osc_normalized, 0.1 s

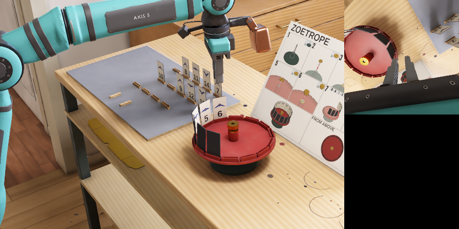R 774 -90 190, 0 0 -100, 26 97 0, 16. Camera 177 -1332 888, 30 81 -51, 92 -39 -8

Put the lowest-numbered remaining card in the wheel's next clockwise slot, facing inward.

[0.070, 0.151, -0.009, -0.002, -0.001, -0.231, 0.70]
